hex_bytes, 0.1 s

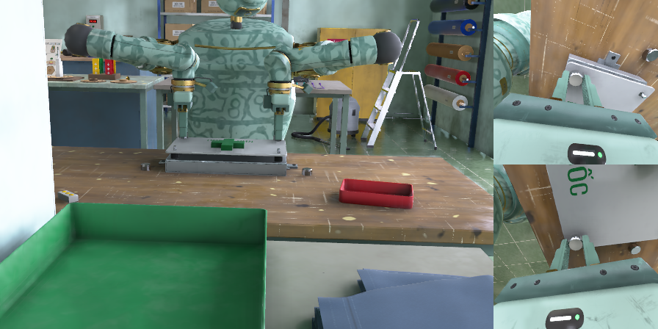R -178 298 1613, 0 100 0, 4 0 -100, 26. L 97 299 1601, 0 100 -1, 5 -1 -100, 26. Base. Camera 377, 1 24 97, 100 -2 0

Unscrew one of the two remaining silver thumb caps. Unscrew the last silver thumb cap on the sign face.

7FA7FE7FF80080B533FFF800800800800806536FFF800800800
